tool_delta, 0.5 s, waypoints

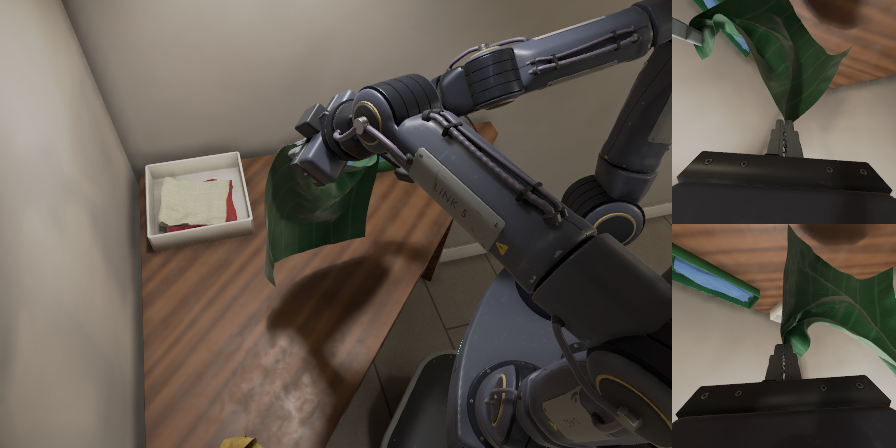R 90 544 648, -66 68 31, -47 -5 -88, 2. L -32 463 494, -47 72 51, -46 30 -84, 2. Base. Camera 889, 3 78 62, 100 -4 0

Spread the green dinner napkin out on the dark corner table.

R513508511500503502502 L492498486496480533502 B500500500
